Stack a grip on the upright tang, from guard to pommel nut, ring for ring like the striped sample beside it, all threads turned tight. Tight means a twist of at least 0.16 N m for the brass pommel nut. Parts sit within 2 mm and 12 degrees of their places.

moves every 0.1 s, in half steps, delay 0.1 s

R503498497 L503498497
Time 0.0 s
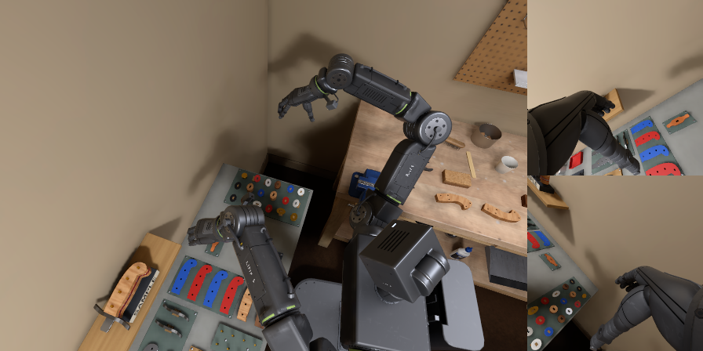C559 R522666404500600500402500518080t513490603i518589604m503590605r489590602l476588586e610650380 L463679311500600500598500483081t513510603i518411604m503410605r489410602l476412586e518636237

B495498498
B483493493
R506498498 L506498498 B468487486
B457483481
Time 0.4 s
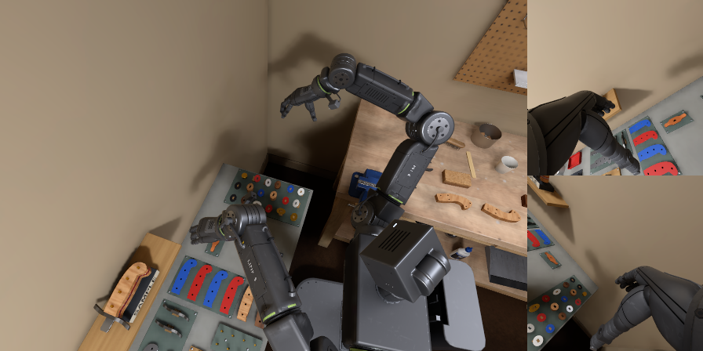C559 R526666405501600500402501519080t513490603i518589604m503590605r489590602l476588586e614651380 L466680313501600500598499481081t513510603i518411604m503410605r489410602l476412586e520636238

B452481480
B456483482
B467487486
B484494493
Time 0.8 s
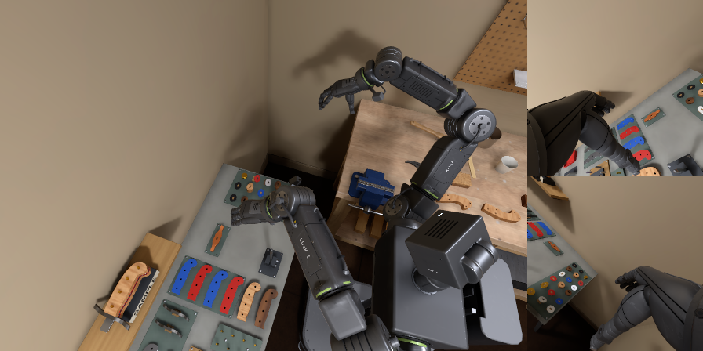C559 R558665413499600500403499524080t513490603i518589604m503590605r489590602l476588586e639651382 L493678325499600500597501476081t513510603i518411604m503410605r489410602l476412586e538636245

hold
hold
hold
hold
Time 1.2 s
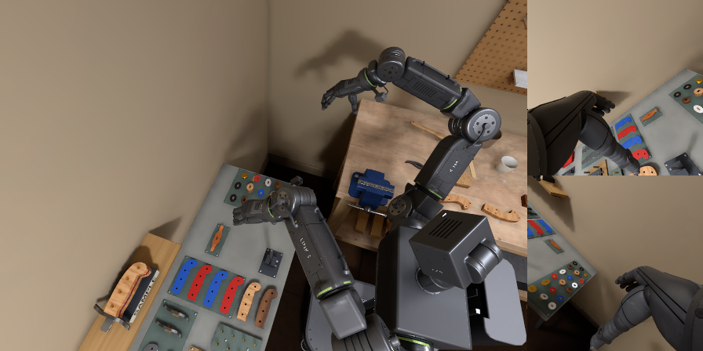C559 R556666412501600500403501525080t513490603i518589604m503590605r489590602l476588586e644650382 L491680324501600500597499475081t513510603i518411604m503410605r489410602l476412586e541637247

hold
hold
hold
hold
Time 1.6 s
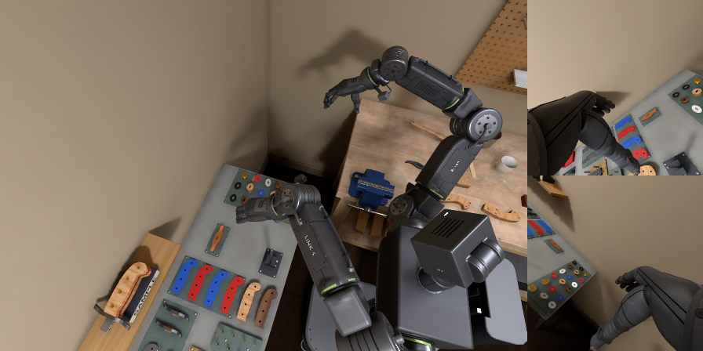C559 R559666413500600500403500525080t513490603i518589604m503590605r489590602l476588586e644651382 L494679325500600500597500475081t513510603i518411604m503410605r489410602l476412586e542636247

hold
hold
hold
hold
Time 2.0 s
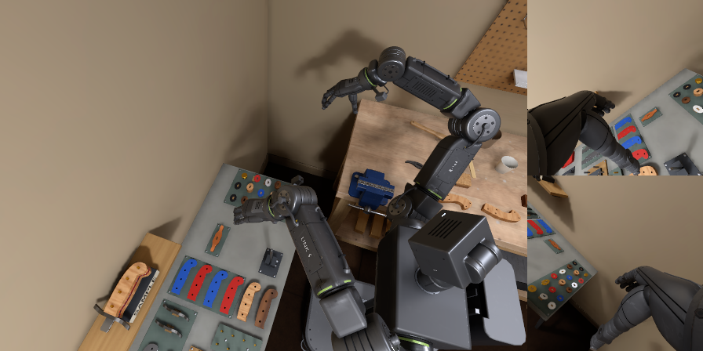C559 R558666413500600500403500525080t513490603i518589604m503590605r489590602l476588586e644650382 L492679325500600500597500475081t513510603i518411604m503410605r489410602l476412586e541636247

Lm500503500
L499500496i498500500m500520498r500513501l500504502
Li496500500m501543484r500537494l502524506
Li496500500m502547463r502553471l505549493
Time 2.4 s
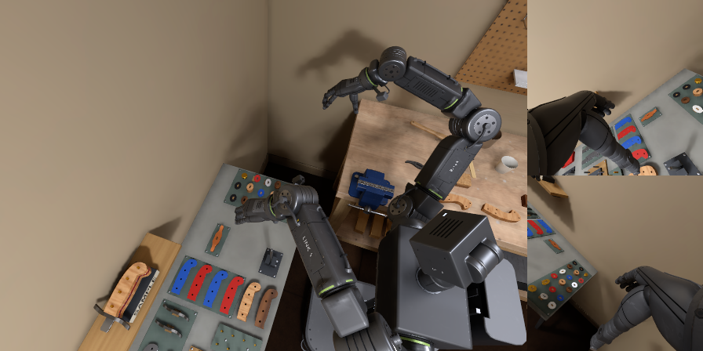C559 R558666413500600500403500525080t513490603i518589604m503590605r489590602l476588586e644650382 L492679325500600500597500475081t513510603i517411604m503422605r489417603l476415587e541636247

Li497500500m501531463r502542456l506550469
Lm501512476l504530460
Ll501508473
Lm500501495l500500490
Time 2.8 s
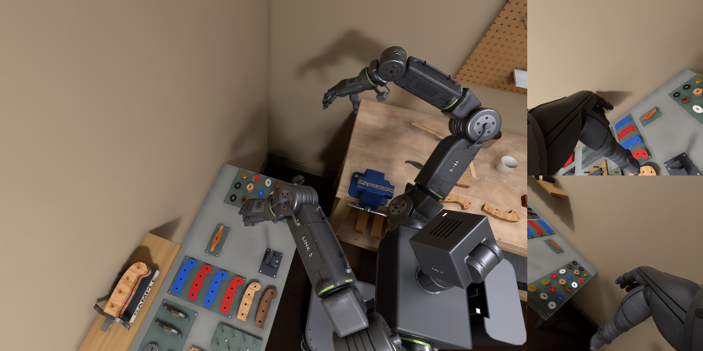C559 R558666413500600500403500525080t513490603i518589604m503590605r489590602l476588586e644650382 L492679325500600500597500475061t513511603i513411604m505463567r491467561l482468557e541636247

L501500496t500499500i500501500r500499496l500499496
L492518500504500499500t500493501i500507501m500500497
L480544504506502498500t500488501i500512501e465522496
L465578508511502497500t500485501i500515501r500500499e441542491
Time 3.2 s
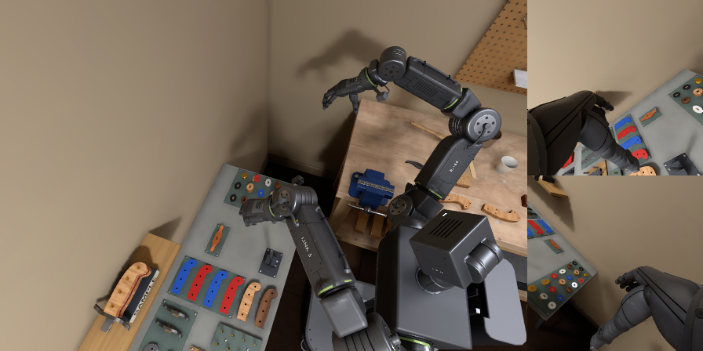C559 R558666413500600500403500525080t513490603i518589604m503590605r489590602l476588586e644650382 L492680325500600500597500475054t513507604i513416605m505463563r491466556l482467551e541637247

L450606515516504497500t500487500i500514500e422560490
L441626518520504496500t500488500i500513500e414574490
L437634519520504496500t500497500i500502500e412584493
L437640521522504496500t500488499i500510499m500500499r500500499l501500499e415592496
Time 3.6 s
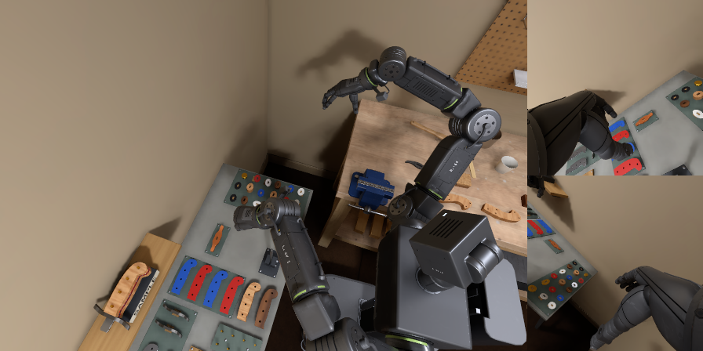C559 R558666413500600500403500525080t513490603i518589604m503590605r489590602l476588586e644650382 L484696328502600508596500474030t513491604i513433605m505463563r491466556l482467550e531644246

L439640520522504496500t500497500i500503500m501500500r500500499l501500500e418602497
L437642521522504498500t500497500i500504500m501500500r501500500e427604501
L437640519522504498500t500497500i500504500m500500501r501500500e432616502
L435642520522504498500t501485497i501515497m500500498r500500498l500500498e439620506
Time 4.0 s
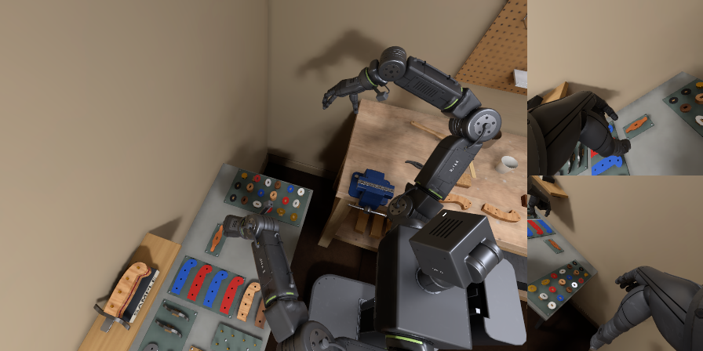C559 R558666413500600500403500525080t513490603i518589604m503590605r489590602l476588586e644650382 L474717332505598519596500472023t513486604i513437605m506464562r492466555l482467550e518658245

L435642520522504496500t499500500i499500500m499500500r499500500l500501500e450620513
L435642520522506496500t499502501i499495501
L435642520522504496500t499507501m500500501l500500501
L435640520520504498500
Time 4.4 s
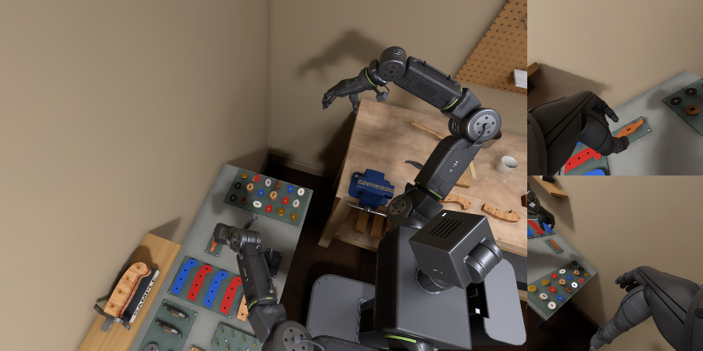C559 R558666413500600500403500525080t513490603i518589604m503590605r489590602l476588586e644651382 L464739336508595529595501469019t512483604i512439605m505464562r491466555l482468550e510676246

L437640519520504498500i500499500e488626535
L443626517518504499500e498614540
L452606514515502500500e506600540
L467570510
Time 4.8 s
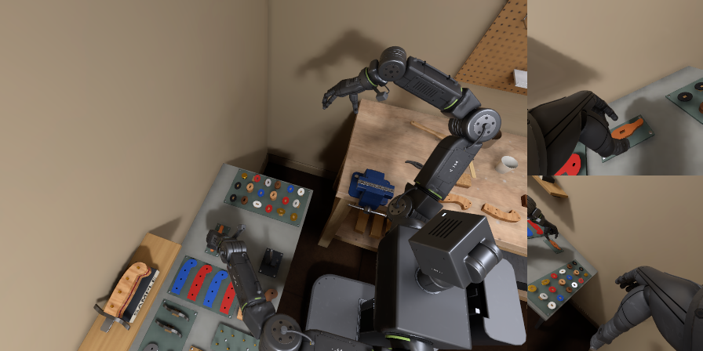C559 R558666413500600500403500525080t513490603i518589604m503590605r489590602l476588586e644651382 L455759339511592538594502467021t512484604i512437605m505464562r491466555l482467550e507695251

L480538504
hold
hold
L501500498
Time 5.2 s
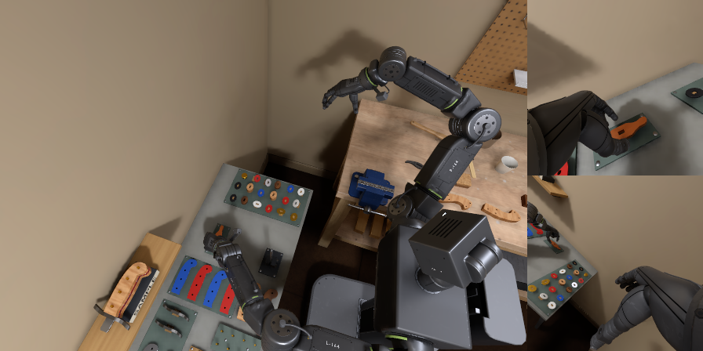C559 R558666413500600500403500525080t513490603i518589604m503590605r489590602l476588586e644650382 L451766340511591540594503467021t512484604i512437605m505464562r491466555l482467550e508703254

hold
hold
L496508501502500499500
L490520503
L489534503
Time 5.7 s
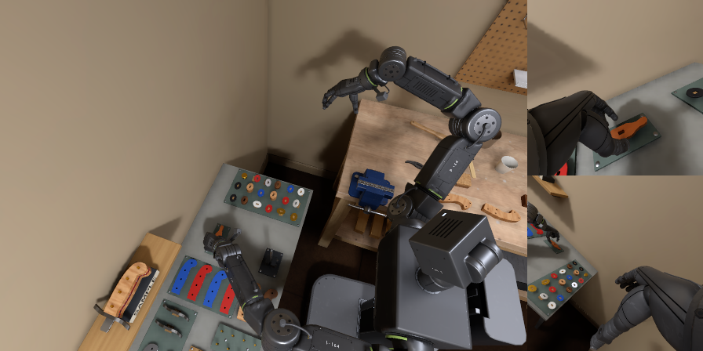C559 R558666413500600500403500525080t513490603i518589604m503590605r489590602l476588586e644650382 L451767341511591541594504467021t512484604i512437605m505464562r491466555l482467550e508704255

L488540502
L491536498
L498528499t500499500i500502500
Lt500495500i500506500
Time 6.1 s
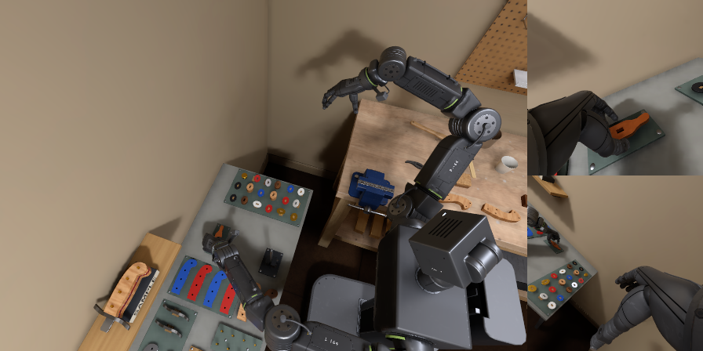C559 R558666413500600500403500525080t513490603i518589604m503590605r489590602l476588586e644650382 L449773341511590541594503467021t512484604i512437605m505464562r491466555l482467550e509710258

hold
Li500506500
L504500499t500497500i500506500
Lt500497501i500501500
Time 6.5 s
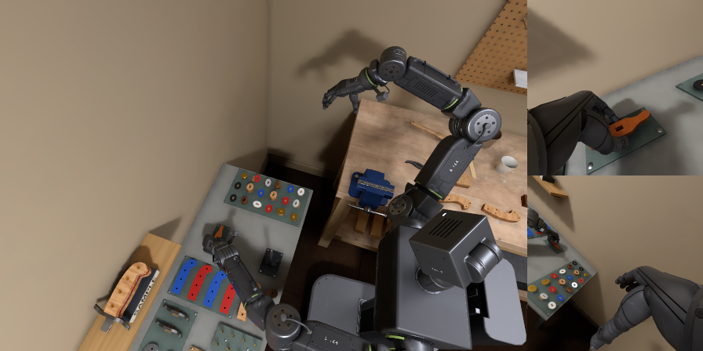C559 R558666413500600500403500525080t513490603i518589604m503590605r489590602l476588586e644650382 L449774341511590541594504467014t512480604i512443606m505464562r491466555l482467550e510712259

Lt500499500i500503499
Lt501492498i502510497m500500499r500500499l500500499
Lt502486496i503517495m500500497r500500497l500500498
Lt502482495i503519494l501500498
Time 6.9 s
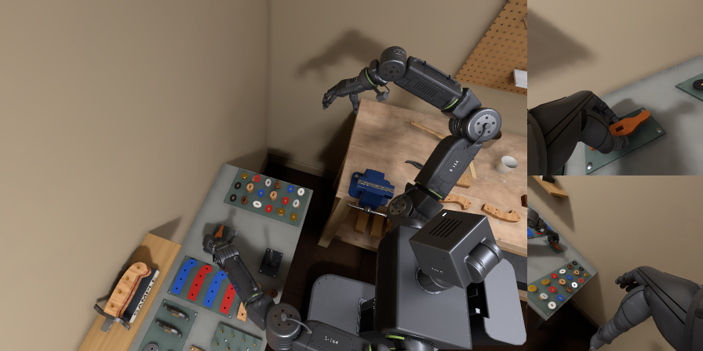C559 R558666413500600500403500525080t513490603i518589604m503590605r489590602l476588586e644650382 L449774342511590541594503467013t512479604i513445605m506463562r491466555l482467550e510712259

Li502517494m500500497l501500498
Lt501482494i502518494m500500497r500500498l501499498
Li503517494r500500498
L503496495m500500497r500500498l500500498
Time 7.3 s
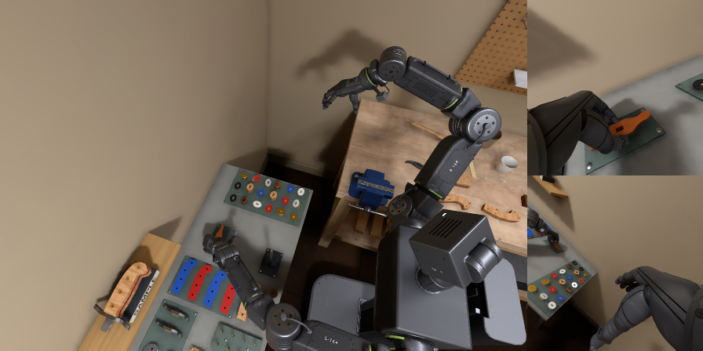C559 R558666413500600500403500525080t513490603i518589604m503590605r489590602l476588586e644650382 L449774342511590541594503467012t513479604i513446605m506463558r491466552l482467547e510712259

L505496494
Lt502482495m500500497r500500498l500500498
hold
L503496495
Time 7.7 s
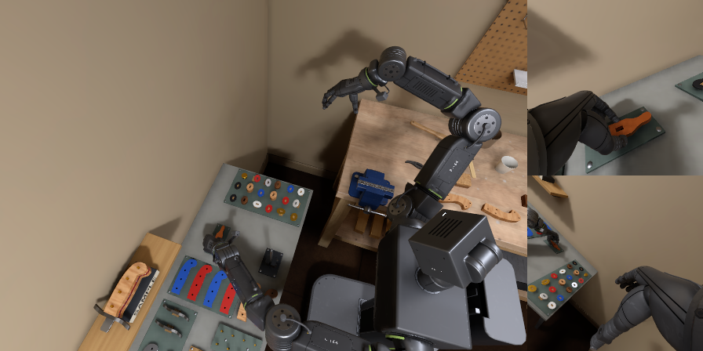C559 R558666413500600500403500525080t513490603i518589604m503590605r489590602l476588586e644650382 L449774341511590541594503467012t512478604i514446605m506463555r492466550l482466545e510712258

Lt503482495m500499498r500499498l500499498
hold
hold
L512476492
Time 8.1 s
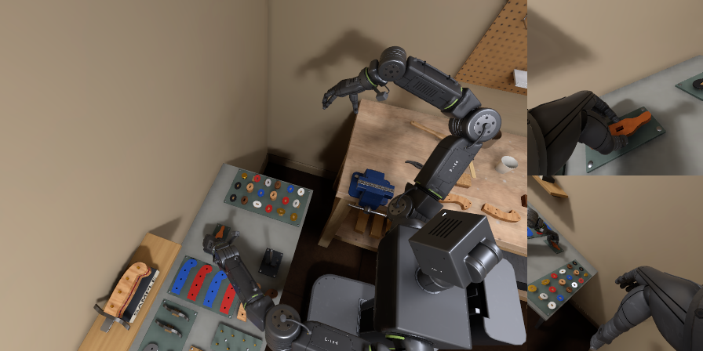C559 R558666413500600500403500525080t513490603i518589604m503590605r489590602l476588586e644650382 L449774341511590541594503467012t512479604i514446605m506462553r492465548l482465543e510711258

L523456487
L544430474t503482495r500499499e477428438
L564414462500498500500e478414419
L578402454
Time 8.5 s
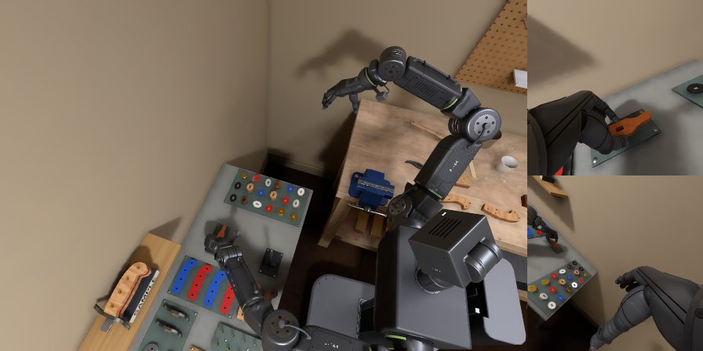C559 R558666413500600500403500525080t513490603i518589604m503590605r489590602l476588586e644650382 L453768339511591541594504467012t512479604i514446605m506462552r492465547l482465543e508706254

L587400449499496498500
L593400447
L595402448
L597406446499498498500e510428422
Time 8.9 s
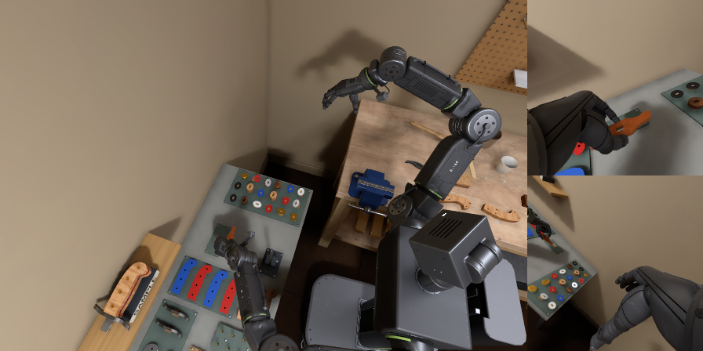C559 R558666413500600500403500525080t513490603i518589604m503590605r489590602l476588586e644651382 L465754332510591541595503469012t513479604i514446605m506462552r492465547l482465543e506693240

L597408446e516430426
L598410444499496498500e521432429
L600412443e524436434
L600414443e527440438
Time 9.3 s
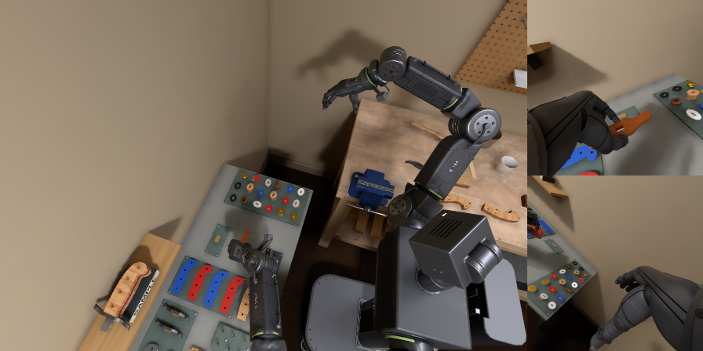C559 R558666413500600500403500525080t513490603i518589604m503590605r489590602l476588586e644651382 L479740325509590542596503471012t513479604i514446605m506462552r492465547l482465543e508682228

L598420445499498498500e528444441
L589436450e527454450
L575454457
L550474471
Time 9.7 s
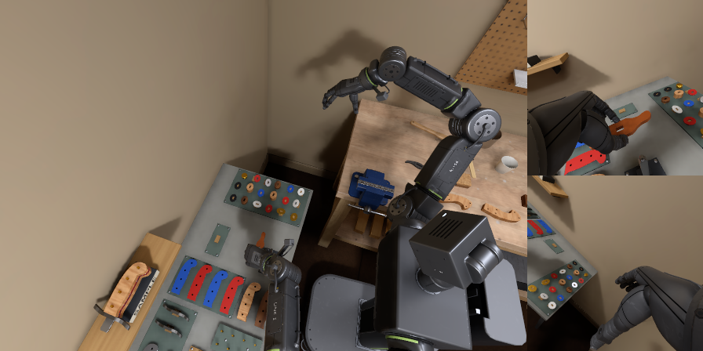C559 R558666413500600500403500525080t513490603i518589604m503590605r489590602l476588586e644651382 L494728317509590542596503472012t513479604i514446605m506462552r492465547l482465543e512673219

L528486483
hold
L505498496500500500500t504482494r500499500
L503498497
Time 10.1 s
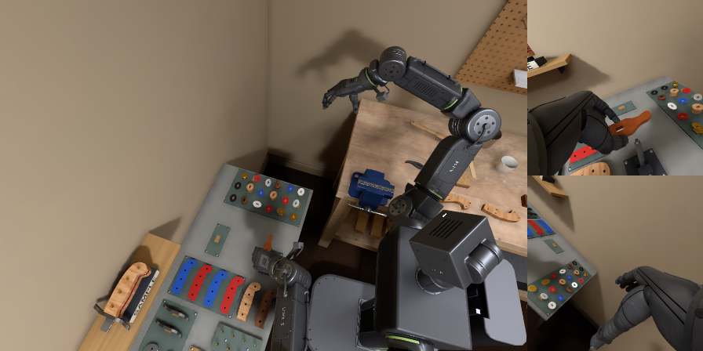C559 R558666413500600500403500525080t513490603i518589604m503590605r489590602l476588586e644651382 L498726315510590541596503472012t513479604i514446605m506462552r492465547l482465543e514671215

hold
L504500499
L514506506499506502500
L523514514497510503500t501482495
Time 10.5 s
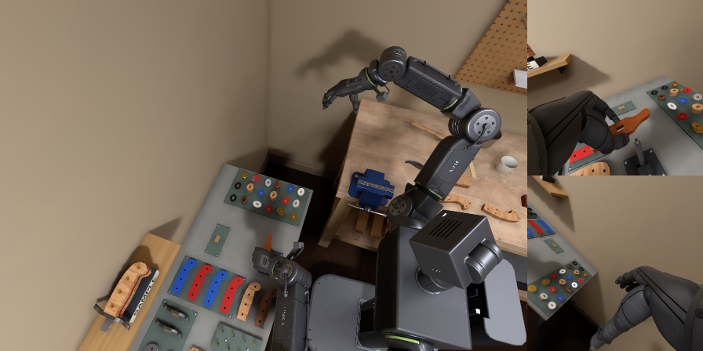C559 R558666413500600500403500525080t513490603i518589604m503590605r489590602l476588586e644651382 L498726315509590542596503472012t515478604i514445605m506462552r492464547l482465543e514671215

L529518519497510503500
L528518517
L520514511
L512510505
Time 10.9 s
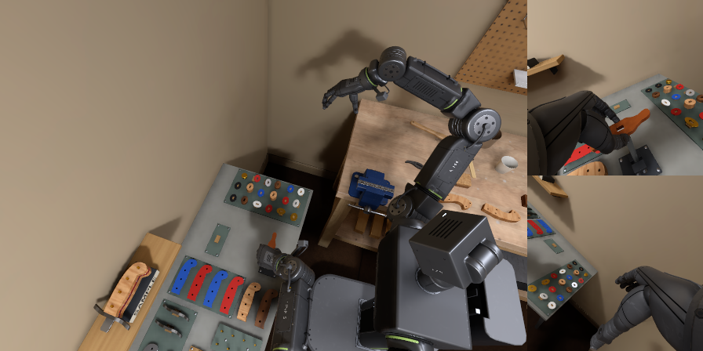C559 R558666413500600500403500525080t513490603i518589604m503590605r489590602l476588586e644651382 L502729317510591540595504468012t515479604i514446605m506462552r492464547l482465543e512672219

hold
L503502497
Lt500482494
hold
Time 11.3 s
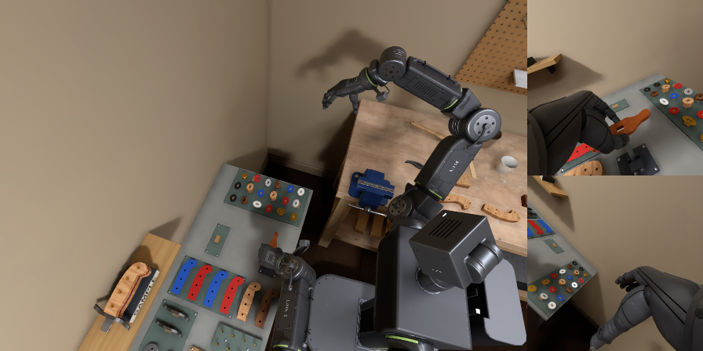C559 R558666413500600500403500525080t513490603i518589604m503590605r489590602l476588586e644651382 L503730318510591540595504468012t515479604i514446605m506462552r492464547l482465543e512672220

hold
L501498498499506502500
L499500498499510504500
L499504496
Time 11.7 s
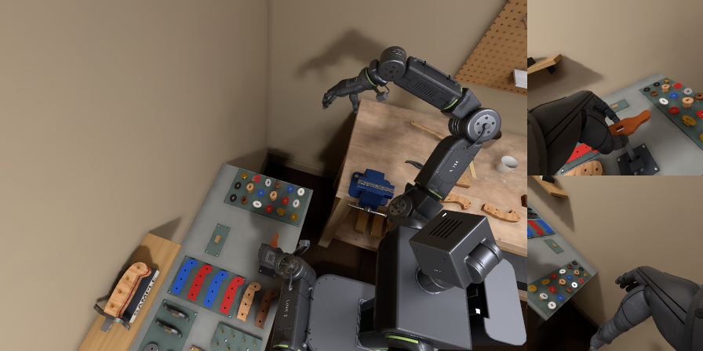C559 R558666413500600500403500525080t513490603i518589604m503590605r489590602l476588586e644651382 L503730318510591539594504467012t513478604i514445605m506462552r492464547l482465543e512673220

L499512496
L501518496
L501524498
L501536498e492518509
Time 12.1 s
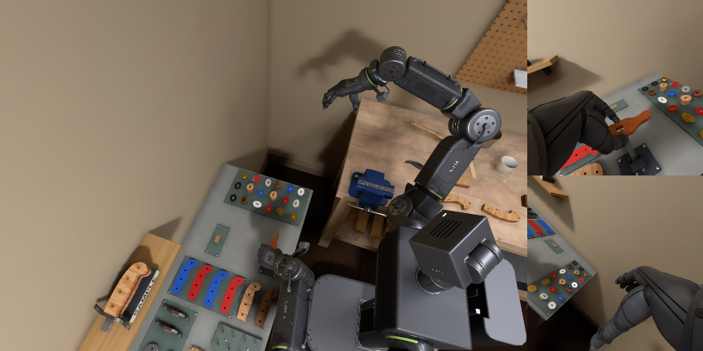C559 R558666413500600500403500525080t513490603i518589604m503590605r489590602l476588586e644651382 L503732318510592539593505464012t513478604i514445605m506462552r492464547l482465543e511674219

L503552497e489528512
L503576497e483546513
L503600497e478566517
L501616498e477584521
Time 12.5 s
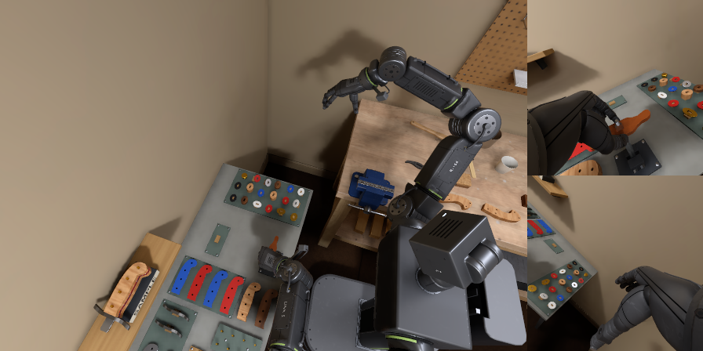C559 R558666413500600500403500525080t513490603i518589604m503590605r489590602l476588586e644651382 L503741318510592539593505464012t514478604i514445605m506462552r492464547l482465543e510678220

L501622496e480588516
L503610495e486582515
L503592497t501486496i501513496e490570516
L503566497t500495499i500505499e493548512
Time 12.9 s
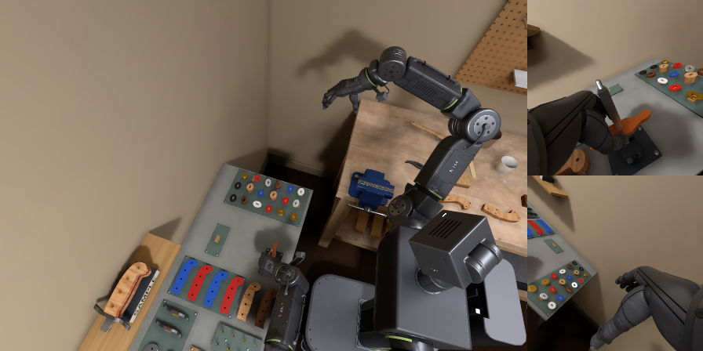C559 R558666413500600500403500525080t513490603i518589604m503590605r489590602l476588586e644651382 L503759318510592539593505464012t514478604i514445605m506462552r492464547l482465543e507690223

L503544497t500501500i500499500e496532507
L503524495t500501500i501499500e499522502
L501512498t500502500i501498500e499512504
Re496500501 Lt500503500e500504500
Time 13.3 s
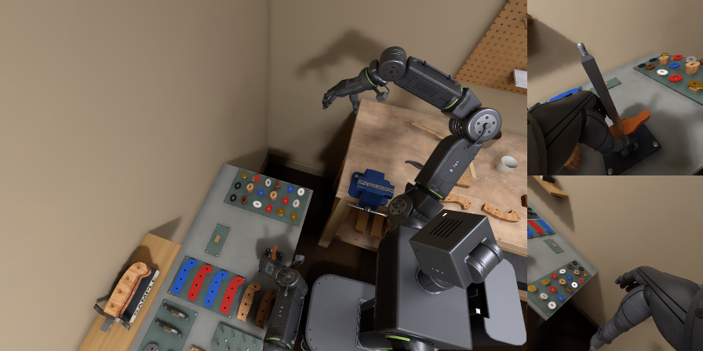C559 R558666413500600500403500525080t513490603i518589604m503590605r489590602l476588586e644650382 L503766318510592539593505464014t514480604i513443606m506462552r492464547l482465543e506697224

Lt500506500i500494500m500500502r500501501l500500501
L501500498t499505500i499493500m500501505l501502502
Lm500502506r500502505l500501504
Lm500501506r500501503l500501503
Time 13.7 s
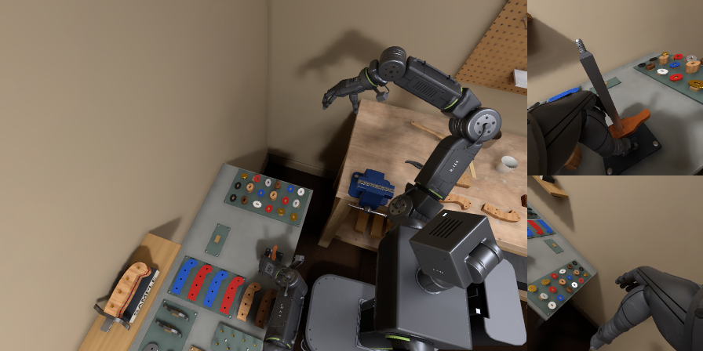C559 R558666413500600500403500525080t513490603i518589604m503590605r489590602l476588586e644650382 L503767318510592539593505464022t513485604i513437606m506463556r492465548l482466544e506697225

Lm500500505r500501506
R506504498498502501500 Ll500500501
R512518505492506502500e510520512 Ll501500501
R520540511485514505500e520542523 Lm500500501r500500502
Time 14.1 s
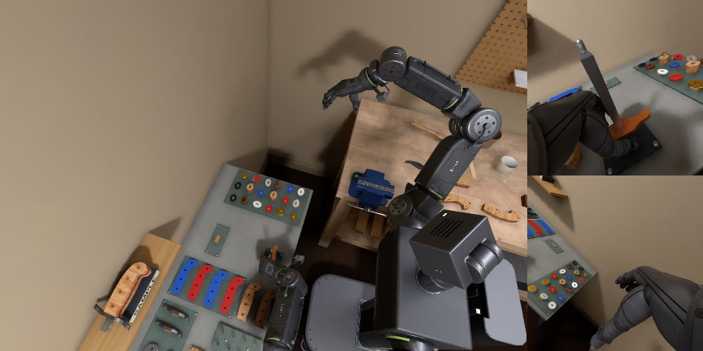C559 R558666413500600499403500525080t513490603i518589604m503590605r489590602l476588586e644651382 L503766318510592539593505464024t513486604i513436606m506464561r492466554l482467547e506697224

R525564513475520506500e530570539 Ll500500501
R522590510467524508500e533594553 Ll500500501
R508610498461526508500e528618565 Ll500500501
R483622478459524508500e512638574 Ll500500502
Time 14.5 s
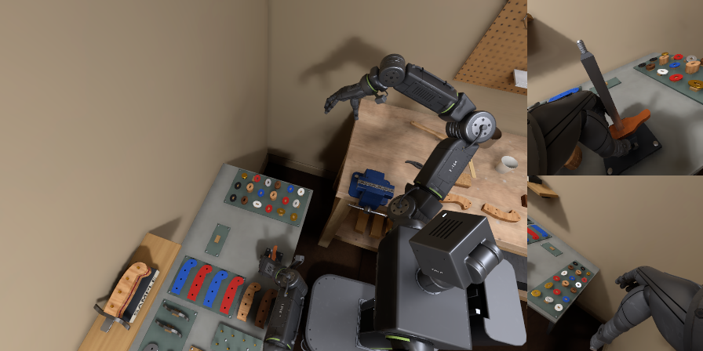C559 R561676415496599486406501535080t513490603i518589604m503590605r489590602l476588586e648659387 L503766318510592539593505464024t513486604i513436606m506464562r492466555l482467548e506697224

R454622451461518508500e486646579
R426608420464512507500e459640579
R405586393471504509500e429630578
R394560371480500510500e407608572
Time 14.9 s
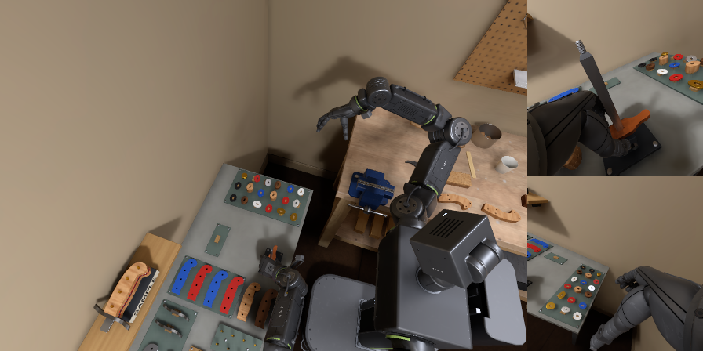C559 R555695407490593466410506543080t513490603i518589604m503590605r489590602l476588586e649681398 L503766318510592539593505464024t513486604i513436606m506464562r492466555l482467550e506697224

R397534360489496512500e389580562
R407510357498494513500e388552552
R424496366502494514500e394526538
R444488383506494513500
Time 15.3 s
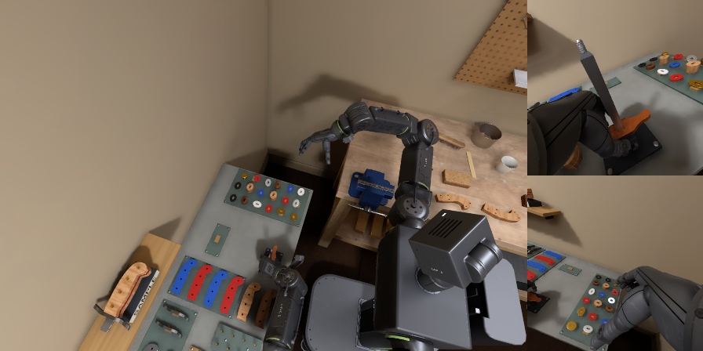C559 R539701387485590460409503542080t513490603i518589604m503590605r489590602l476588586e634695408 L503766318510592539593505464024t513486604i513436606m506464562r492466555l482467550e506697224

R462488409505496511500
R479490437505496509500
R490492466
hold
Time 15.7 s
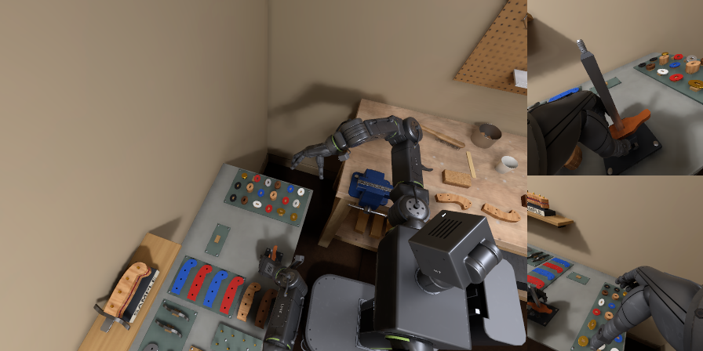C559 R532699373481591462408497539080t513490603i518589604m503590605r489590602l476588586e622696412 L503766318510592539593505464024t513486604i513436606m506464562r492466555l482467550e506697224

hold
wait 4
R505498494
hold
hold
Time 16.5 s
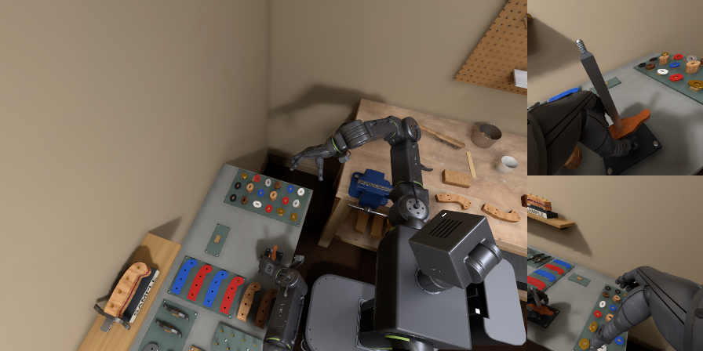C559 R532699372480591462408496539080t513490603i518589604m503590605r489590602l476588586e621696412 L503766318510592539593505464024t513486604i513436606m506464562r492466555l482467550e506697224

hold
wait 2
Ri499500500m500493500r500498500
Ri497500500m500474495r500479500l501492504
Ri496500500m501455478r501453487l503466504
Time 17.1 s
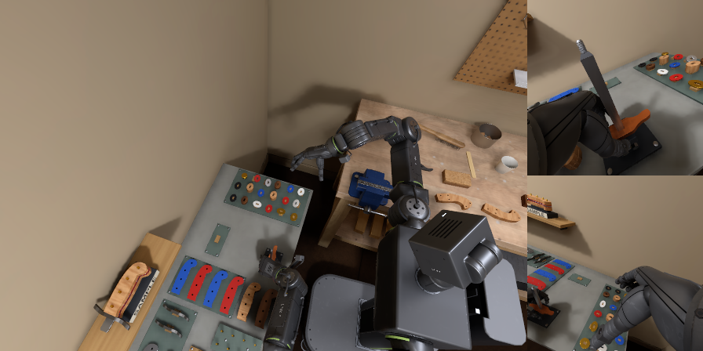C559 R532699372480591462408496539080t513490603i518589604m503588605r489590602l476588586e621696412 L503766318510592539593505464024t513486604i513436606m506464562r492466555l482467550e506697224

Ri496500500m502456461r502450465l506447486
Rm501473463r502466454l505455465
Rm501491478r501489468l503478463
Rr501498486l500497476
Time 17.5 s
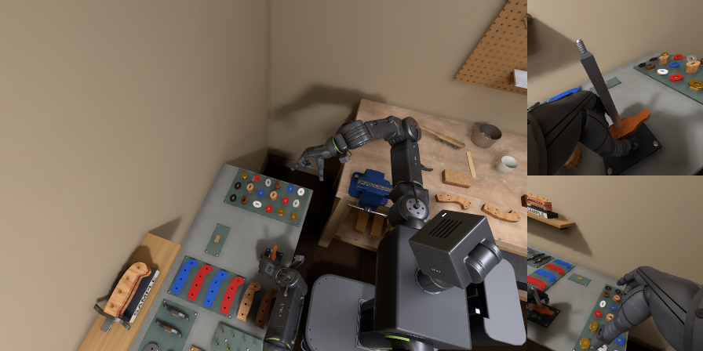C559 R532699372480591462408496539061t513490603i513588604m505538571r491535571l482536575e621696412 L503766318510592539593505464024t513486604i513436606m506464562r492466555l482467550e506697224

Rm500500498r500500496l500500493
R501504496t500503501i500497501l500500496 L500498494
R499526496t500508501i500491501m500500499 L496494478
R496554495t500511501i500488501r500500499 L487490458
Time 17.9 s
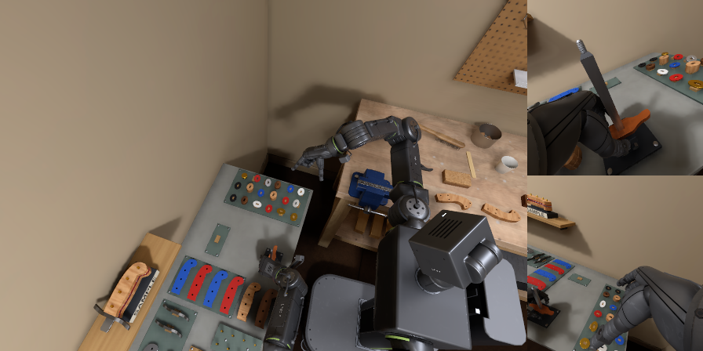C559 R532699372480591462408496539059t513490603i513587605m505537563r492534556l482532552e621696412 L503766318510592539593505464024t513486604i513436606m506464562r492466555l482467550e506697224

R493590496t500512501i500490500 L476484428
R490616495t500511500 L469478403e526472398
R490634495t500511500i500494499 L461474384e538466382
R493644492t500511500i500490500 L459470377e548460381
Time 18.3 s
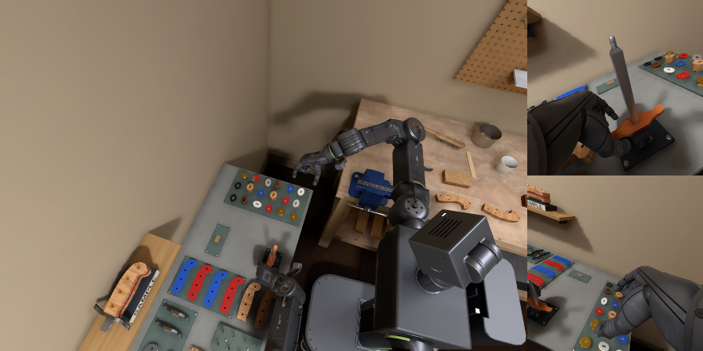C559 R531710372480591462408496539039t513503605i513574606m505537562r492534556l482532550e625697411 L500765309510592539593505464024t513486604i513436606m506464562r492466555l482467550e508696215

R495646489t500502500i500496500 L459466377e557466378
R498648486500500500500t501512499i501487499m500500498r500500498l501501498 L460462380e565480382
R499648484t500501500i500497500m500499500r500501500l501500500 L467464397e563498398
R502646480t500502500m500500501r500500501 L476470420e554508417
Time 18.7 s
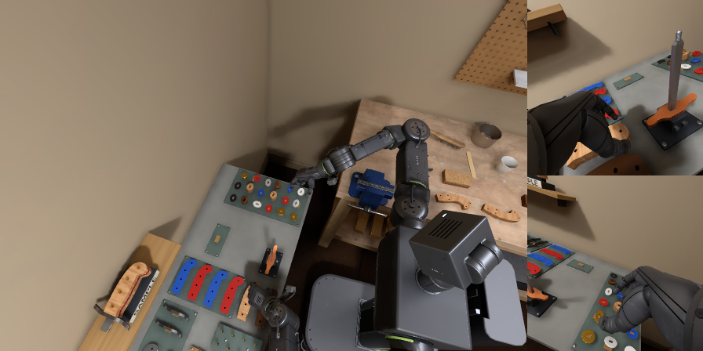C559 R529732371480591462408496539026t513512605i513566606m505537562r492534555l482533550e628698410 L493760291510592539593505464024t513486604i513436606m506464562r492466555l482467550e516690196

R505646475i499503500m500500501r500500501l500500501 L484480448
R507640473
R506622471
R505594474
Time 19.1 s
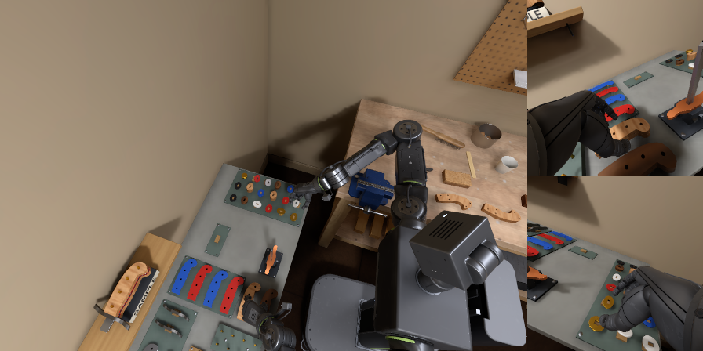C559 R529755368481590462408497539023t513514605i513564605m505536562r492534556l482533550e624701411 L490756281510592539593505464024t513486604i513436606m506464562r492466555l482467550e523691186

R504558480
R505530488
hold
hold
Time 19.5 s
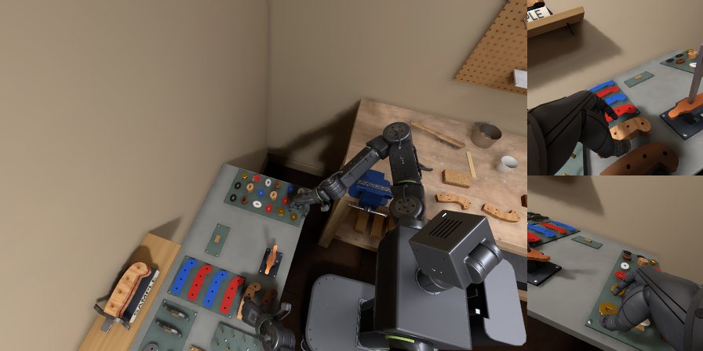C559 R530767365481590462408497539023t513514605i513564605m505536562r492534556l482533550e620705412 L490756280510592539593505464024t513486604i513436606m506464562r492466555l482467550e523691185

hold
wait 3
R500498500 L502500499
R501498502
L500500500
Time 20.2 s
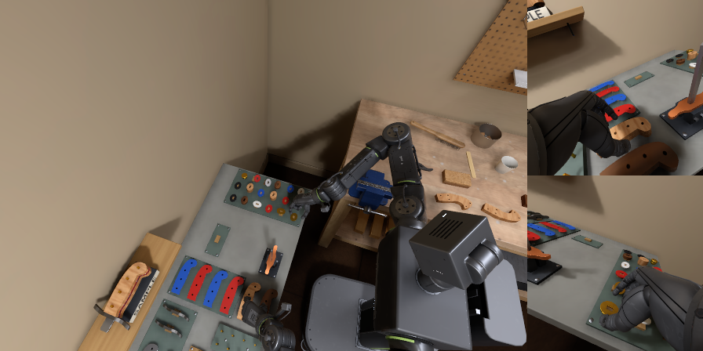C559 R530767365481591462408497539023t513514605i513564605m505537562r492534556l482533550e619705412 L490756280510592539593505464024t513486604i513436606m506464562r492466555l482467550e523691185

hold
hold
hold
R494512502
R490526503
